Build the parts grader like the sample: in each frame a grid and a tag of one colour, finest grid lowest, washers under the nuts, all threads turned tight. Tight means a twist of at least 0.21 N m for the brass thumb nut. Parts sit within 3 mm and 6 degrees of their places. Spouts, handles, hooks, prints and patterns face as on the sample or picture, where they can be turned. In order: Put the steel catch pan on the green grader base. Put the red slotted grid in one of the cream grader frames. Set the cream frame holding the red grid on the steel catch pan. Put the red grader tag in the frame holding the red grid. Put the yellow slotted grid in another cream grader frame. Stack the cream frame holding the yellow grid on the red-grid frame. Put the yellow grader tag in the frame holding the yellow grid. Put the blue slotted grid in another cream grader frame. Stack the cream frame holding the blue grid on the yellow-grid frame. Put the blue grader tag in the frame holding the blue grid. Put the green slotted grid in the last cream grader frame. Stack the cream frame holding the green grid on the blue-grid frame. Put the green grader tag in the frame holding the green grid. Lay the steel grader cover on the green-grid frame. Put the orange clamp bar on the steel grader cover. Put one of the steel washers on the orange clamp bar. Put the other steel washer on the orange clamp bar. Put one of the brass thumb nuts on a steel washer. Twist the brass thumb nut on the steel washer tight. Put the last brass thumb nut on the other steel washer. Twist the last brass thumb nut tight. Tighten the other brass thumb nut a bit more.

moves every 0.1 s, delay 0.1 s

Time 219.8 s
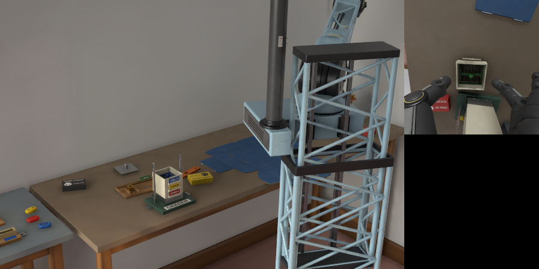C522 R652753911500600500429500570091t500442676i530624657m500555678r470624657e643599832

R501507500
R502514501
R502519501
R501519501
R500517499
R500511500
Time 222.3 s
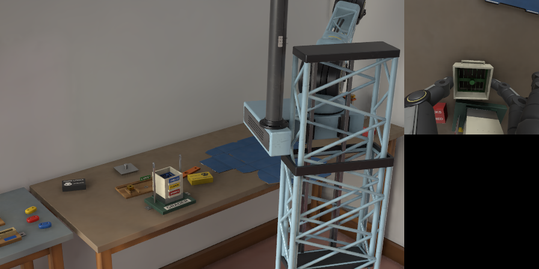C522 R653762911500600500429500570075t500451676i530624657m500549679r470624657e644606835

R500484498
R499481493
R497486486
R497496483
R497506484
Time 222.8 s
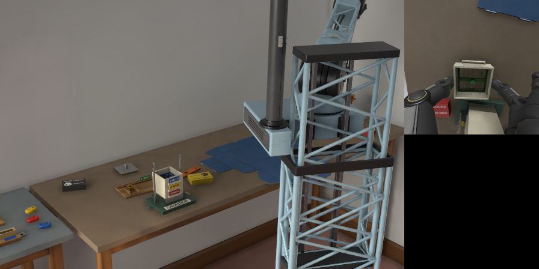C522 R652756909500600501429500570075t500452676i530624657m500550679r470624657e644600832

R498514490
R499515496
R500513498
R500508500
R500504500
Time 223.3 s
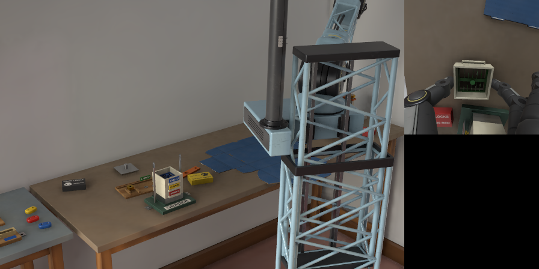C522 R651762904500600500429500570075t500452676i530624657m500550679r470624657e644601833

hold
hold
Rt500498500m500487499
Rt500499500m500495500
Rm500501500
R500501499
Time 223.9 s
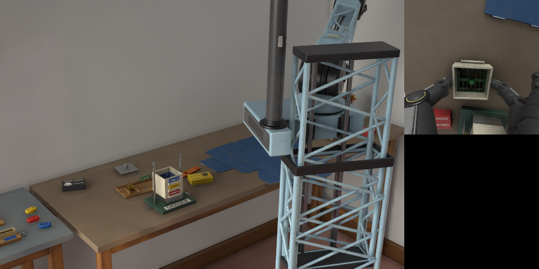C522 R651763904500600500429500570077t500449676i530624657m500549679r470624657e644602833

Rt500502500m500502500
Rt500501500m500501500
Rt500498500m500503500
Rt500491500m500507500
hold
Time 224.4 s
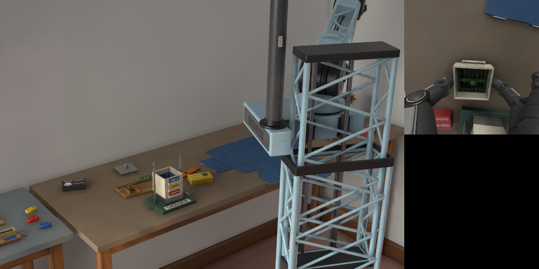C522 R651763904500600500429500570081t500449676i530624657m500553679r470624657e644602833

Rt500494500m500503499
Rm500499499
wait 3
R500490500t500498500m500502500
R500479500
R500470500500497500500
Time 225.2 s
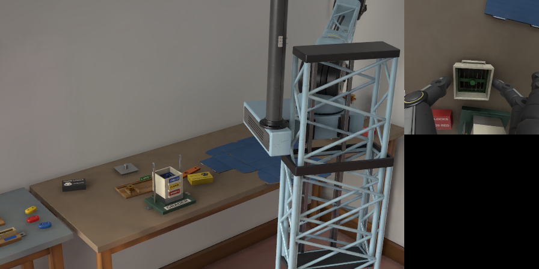C522 R651762904500600500429500570092t500441676i530624657m500556678r470624657e644601833

R500469500500492500500
R500473500499484500500
R500479500499475500500
R500487499500466500500
R500491499500460500500
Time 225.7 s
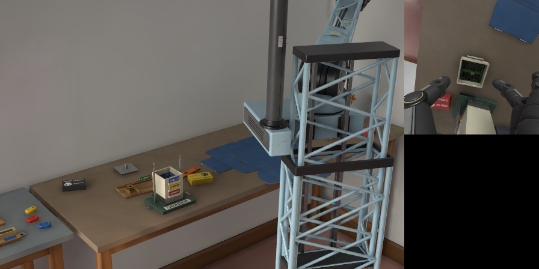C522 R651748904500600500415500553094t500440676i530624657m500558678r470624657e646591828

R500494499500457500500
R500495500500457500500
R500496500500457500500
R500496500500457500500
R500500500500459500500
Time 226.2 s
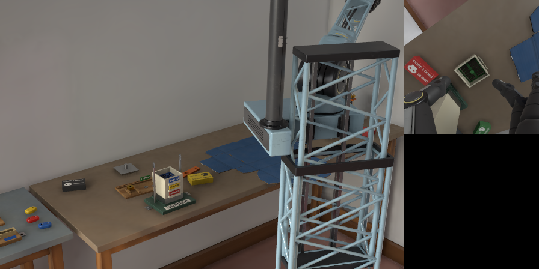C522 R651745904500600500402500482094t500440676i530624657m500558678r470624657e656592823

R500505500500464500500
R500513500500472500500
R500518500500481500500
R500521499500490500500
R499519499
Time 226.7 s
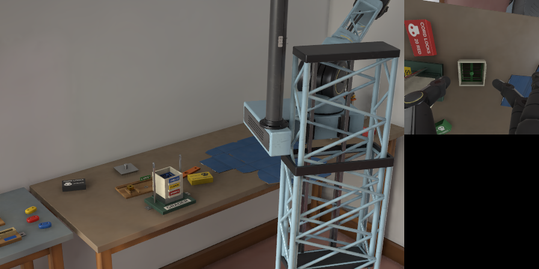C522 R651750904500600500429500430094t500440676i530624657m500558678r470624657e663600822

R499511500
R499504500
hold
hold
R499510501500500499500
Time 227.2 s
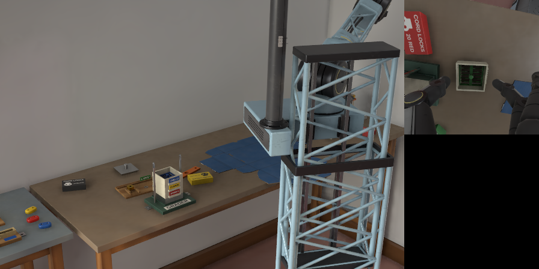C522 R651754904500600500430500429094t500440676i530624657m500558678r470624657e663601823

R498520502
R498523502
R500517501
R500509500
hold
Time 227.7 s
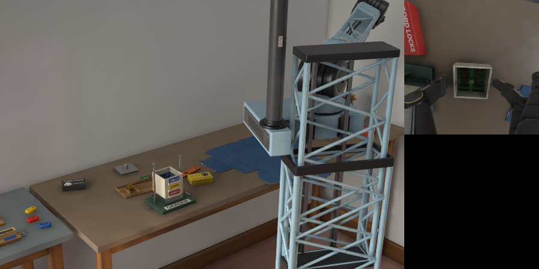C522 R651762904500600500430500429094t500440676i530624657m500558678r470624657e662608826

hold
hold
Rt500509500m500489500
Rm500487500
Rm500488500
Rt500504500m500490500
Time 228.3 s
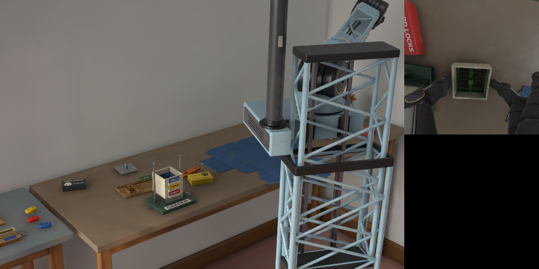C522 R651762904500600500430500429078t500447676i530624657m500548678r470624657e662608826

Rt500506500m500489500
Rt500509500m500489500
Rt500512500m500488499
Rt500513499m500486498
Rt500514499m500486498
Rt500515498
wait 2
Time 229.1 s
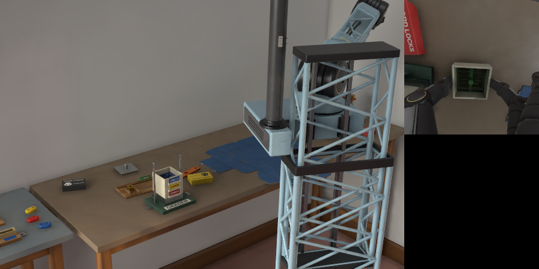C522 R651762904500600500430500429075t500449676i530624657m500547679r470624657e662608826

R499490499e504493495
R498478497e503483492
R491463492500498500500
R481456483500495500500
R468457473500492500500
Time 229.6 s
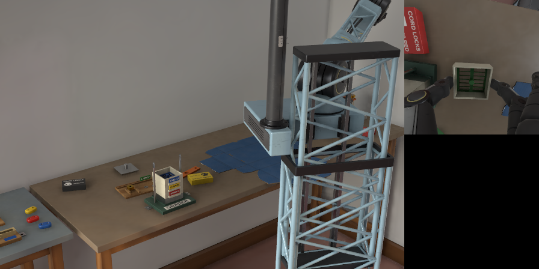C522 R648752902500600500431500428075t500451676i530624657m500548679r470624657e662596822

R459464464500491500500
R452474458499490500500
R450481456499489500500
R449486455499488500500
R449489455499488501500
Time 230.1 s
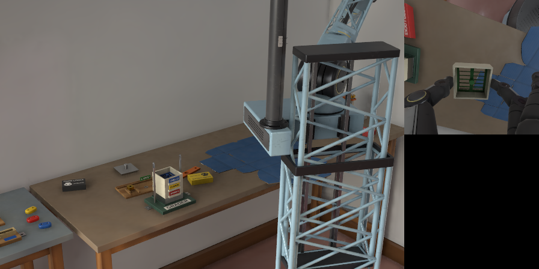C522 R627737883501600501444501417075t500451676i530624657m500548679r470624657e650574815

R448490455499488501500
R448490455499488501500
R448489455499488500500
R448489454499488500500e469478494
R448489455499488500500e468480493
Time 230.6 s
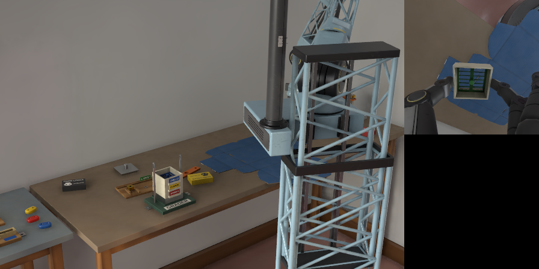C522 R603732862500600501461501408075t500451676i530624657m500548679r470624657e637563812

R449490455499488501500e466481493
R448490455499489501500e462482493
R448489455499488500500e461483492
R448489455499488500500
R449489455499488500500
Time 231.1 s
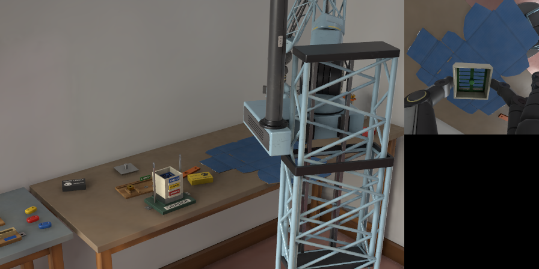C522 R577727838500600501481501402075t500451676i530624657m500548679r470624657e617553808

R449490454499489501500
R449490455500488501500
R448490455499488500500
R448489455499488500500
R449489454499488500500
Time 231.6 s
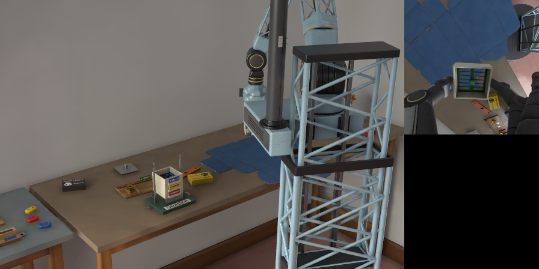C522 R551721815500600501502501400075t500451676i530624657m500548679r470624657e595546802

R449489454500488501500
R448489454499488501500
R448490455499488501500
R449490455499489500500
R449490455499489500500
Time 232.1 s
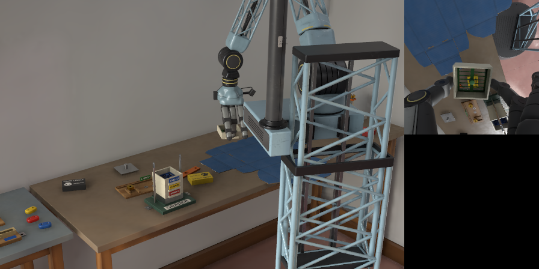C522 R523715790500600501525501403075t500451676i530624657m500548679r470624657e574543793

R448489454499488500500
R449489455499488501500e471507496
R449489455500488501500e470508496
R449489455500488501500e468510495
R449489455499488500500e466511494
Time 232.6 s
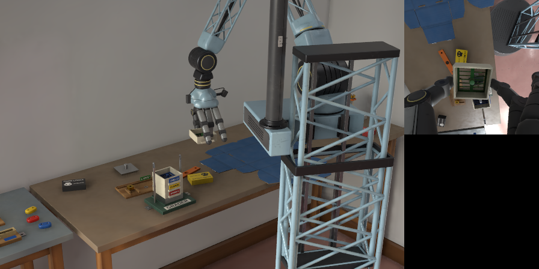C522 R500710769500600501542500409075t500451676i530624657m500548679r470624657e561545790

R450490455499489500500e465513493
R453496458499489501500e463516494
R458503463500490501500e463519495
R470515474500493501500e465520497
R482526484500496501500e468521498
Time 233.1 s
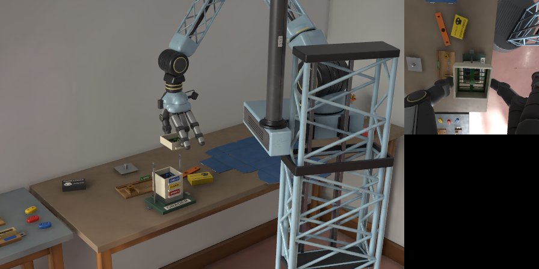C522 R473708745501600500561500420075t500451676i530624657m500548679r470624657e538555787

R492538494e470523500
R498544498e470525500
R500538500e476521499
R501526500e484514498
R502512501e493506499
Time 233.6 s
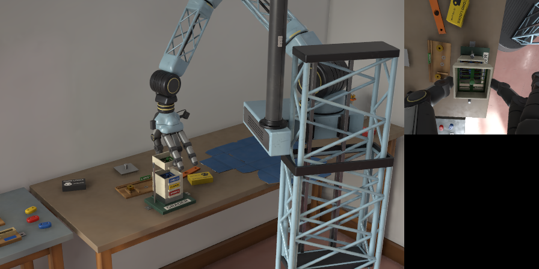C522 R470726742500600500562500422075t500451676i530624657m500548679r470624657e526565787

R501504501e498501500
Re500499500
hold
R500500501
R499505502499500499500
R498510503
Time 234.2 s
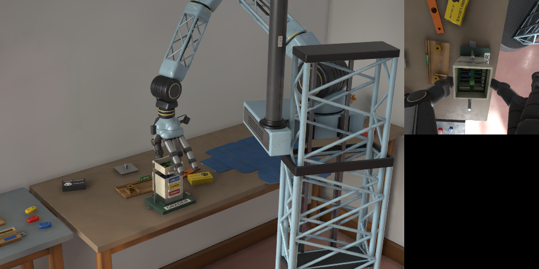C522 R470729743500600500562500422075t500451676i530624657m500548679r470624657e524567787

R498512502
R500510500
R501506498
R500504498
R500502499
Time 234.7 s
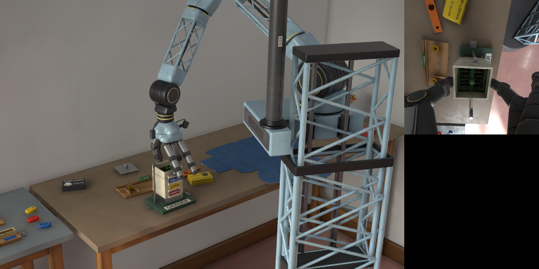C522 R470734743501600499562499422075t500451676i530624657m500548679r470624657e521571788

hold
hold
Rt500499500m500492499
Rt500499500m500499500
Rm500501500
hold
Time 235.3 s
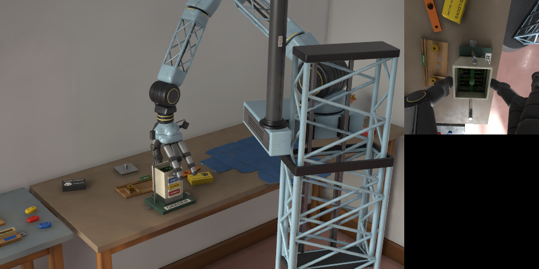C522 R470734743501600499562499422079t500449676i530624657m500550678r470624657e521571788

Rt500500501m500501500
Rt500499500m500501500
Rt500495500m500505500
Rt500491500m500509500
Rt500494500m500509500
Rm500503500
Rm500499500
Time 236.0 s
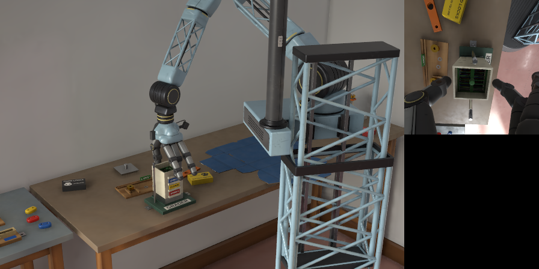C522 R470734743501600499562499422093t500442676i530624657m500558678r470624657e521571787

hold
Rm500498500
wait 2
R500493500
R500486500
R501483500
R501486500
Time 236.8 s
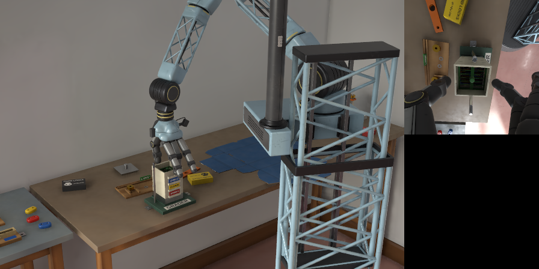C522 R470731743501600499562499422092t500442676i530624657m500557678r470624657e522569787

R500492500
R500497500
hold
hold
R500490500t500502500m500497500
R499480502t500506500m500494500
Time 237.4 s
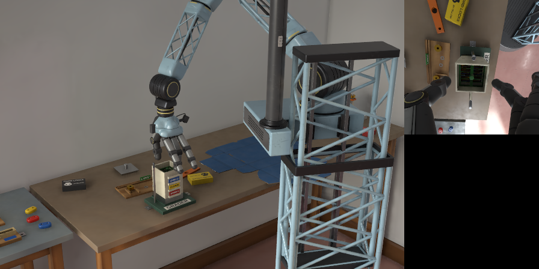C522 R470728743501600499562499422092t500442676i530624657m500556678r470624657e525566788

R496471508500501500500t500509500m500491500
R492470516t500511496m500489495
R485477529500502500500t500511491m500488490
R479488541500503500500t500511486m500489485
R474501550500504500500t500511486m500490487
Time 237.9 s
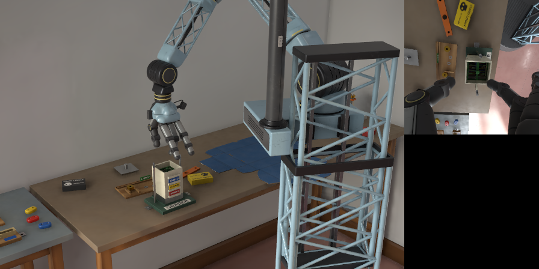C522 R466716749500600500561499421065t500454672i530624657m500542673r470624657e533561790

R472510553500504500500t500510490m500491492
R474520552501504500500m500491497
R476527548501504501500t500504498m500490499
R480536539t500503500m500489500
R485543530501502501500t500503501m500495500e484537516
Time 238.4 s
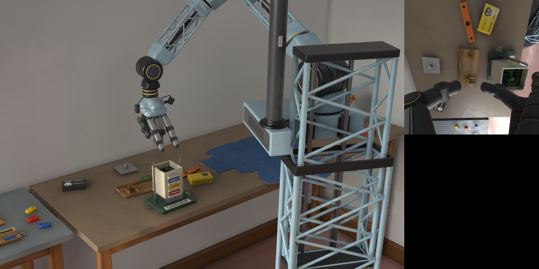C522 R452723776501600499555499417033t500469657i530624657m500525660r470624657e531577804

R491548517t500505502m500495500
R495550508t500507501m500496500
R498549501t500505500
R500546499t500505500
R501535499t500504500
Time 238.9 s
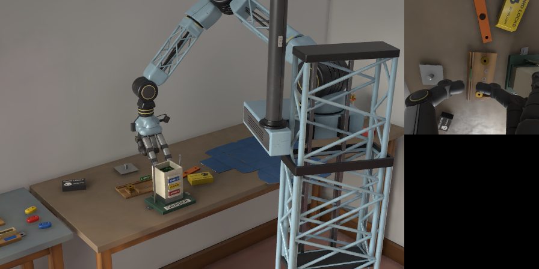C522 R448745783501600500554499416021t500474659i530624657m500518660r470624657e524591807

R501523500t500504500
R500511499t500501499m500498499
Rt500502498i500496503m500495498r500496503
Rt500502499i500501500m500501500r500501500
Rt500502500
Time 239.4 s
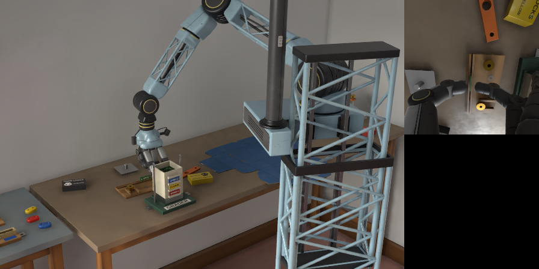C522 R448757783500600500554500416013t500479658i530622658m500515659r470622658e519598807

Rm500503501
hold
R500504500
R498513499
R498519499
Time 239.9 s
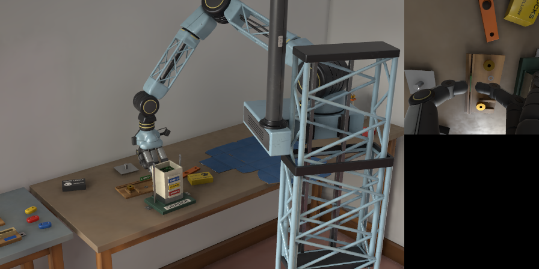C522 R448757783500600500554500416014t500480658i530625656m500517660r470625657e519598807

R498518499
R500511500
hold
hold
R500500500
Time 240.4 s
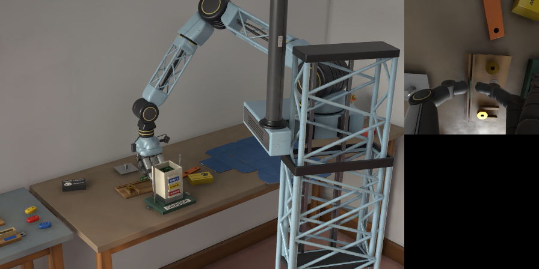C522 R448764782500600500554500416014t500480658i530625657m500517660r470625657e516603807

hold
Rt500504500m500496500
Rt500505500m500495500
Rt500505500m500495500
Rt500504500m500495500
Rt500504500m500495500
Rt500504500m500495500
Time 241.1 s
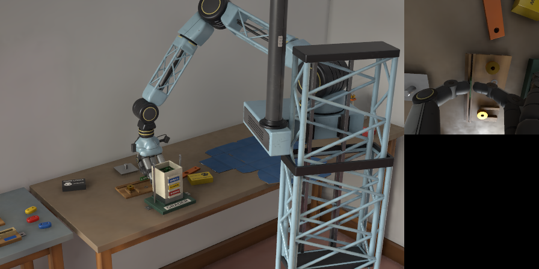C522 R448764782500600500554500416003t500486658i530625657m500511660r470625657e516603806

Rt500504500m500496500
Rt500500499m500499499
Rt500502498i500497503m500495497r500497503
Ri500494505r500494505
Ri500494505
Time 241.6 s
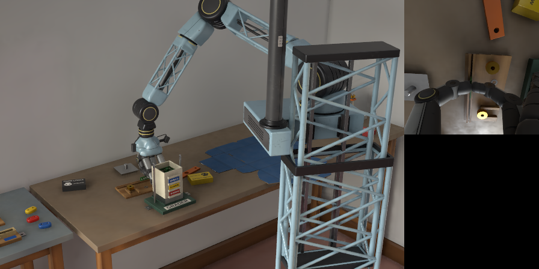C522 R448764782500600500554500416000t500488658i530625657m500508660r470625657e516603806

Rt500503499i500495504m500495498r500495504
Rt500503498i500493505m500494497r500493505
Rt500504498i500492506r500492506
Ri500492506m500493496r500492506
Rt500505497i500492505m500492496r500492505
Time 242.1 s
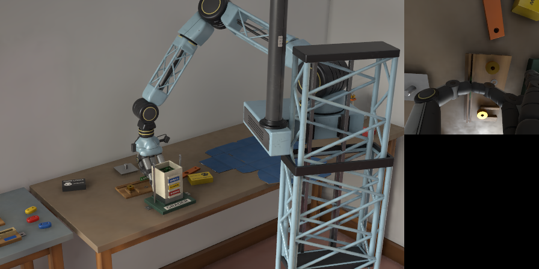C522 R448764782500600500554500416000t500488658i530614665m500507660r470614665e516603806

hold
R500497500t500506497i500495503m500491495r500494503
R500493500t500506496i500493504m500490494r500493504
R500488500t500507496i500493504m500489494r500492504
R501484500i500494503r500493504
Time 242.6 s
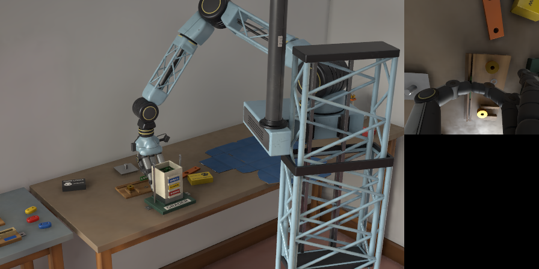C522 R448763782500600500554500416000t500488658i530604672m500507660r470604672e516602806

R500486500i500495502r500495502
hold
R500499500i500497501r500498501
hold
hold
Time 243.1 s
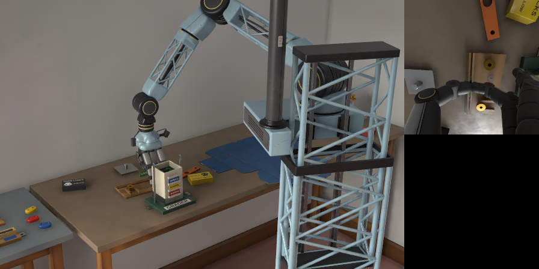C522 R448758782500600500554500416000t500488658i530596675m500507660r470596676e518599806

R500489500
R500477500e510486502
R501459500e517475502
R502448498
R505440493
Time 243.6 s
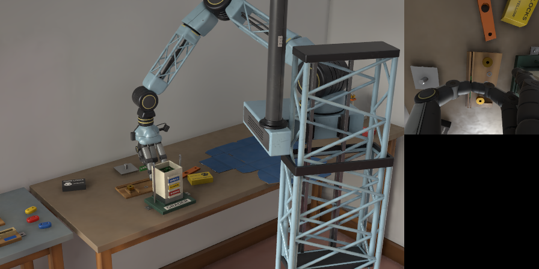C522 R448747782500600500554500416000t500488658i530595676m500507660r470595676e524589807

R510440484501499499500
R518445473502499498500
R524452462502498498500
R530460454502497497500
R533466451503497497500e511463471
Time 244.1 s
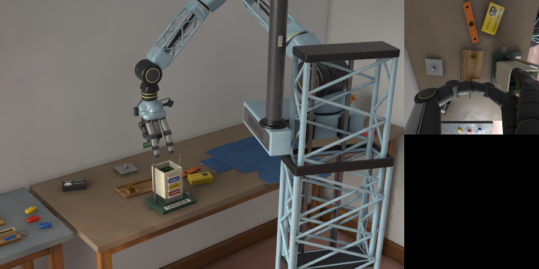C522 R456719770501600503556502417000t500488658i530595676m500507660r470595676e533566796

R534472448503497497500
R534477447503497497500
R533486448503497496500
R532497452502497496500
R525513462502498497500
